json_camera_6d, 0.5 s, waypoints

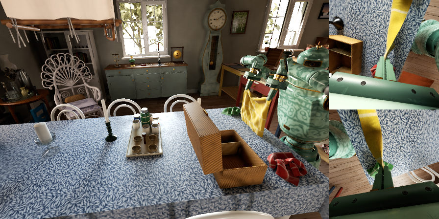R 636 -162 1191, -18 89 42, -98 -12 -17, 2. L 657 -67 972, -19 89 41, 98 13 16, 2. Base. Camera 683, -3 -90 -44
{"right": {"position": [0.636, -0.162, 1.191], "rotation": [0.097, 0.441, -0.892, -0.978, -0.124, -0.168], "gripper": 0.002}, "left": {"position": [0.657, -0.067, 0.972], "rotation": [-0.091, -0.436, 0.895, 0.978, 0.132, 0.164], "gripper": 0.002}, "base": [0.000, 0.000, 0.000]}

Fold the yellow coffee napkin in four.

{"right": {"position": [0.654, -0.156, 1.195], "rotation": [0.098, 0.441, -0.892, -0.979, -0.120, -0.167], "gripper": 0.005}, "left": {"position": [0.674, -0.062, 0.976], "rotation": [-0.092, -0.436, 0.895, 0.978, 0.129, 0.164], "gripper": 0.000}, "base": [0.000, 0.000, 0.000]}
